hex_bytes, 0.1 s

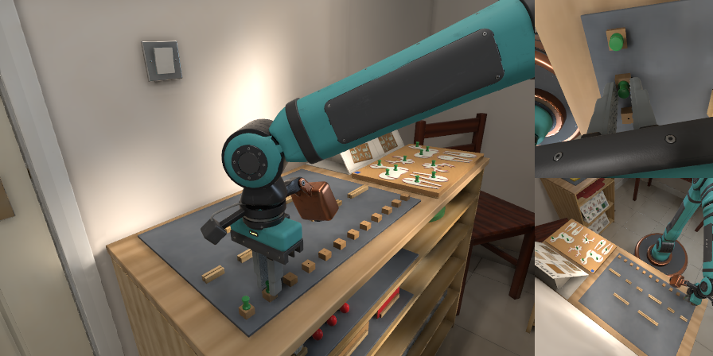R -19 342 415, 0 100 0, -75 0 66, 16. Base. Camera 377, -2 35 94, 100 6 0

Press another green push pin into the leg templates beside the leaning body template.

800800800800800800FFF800800800
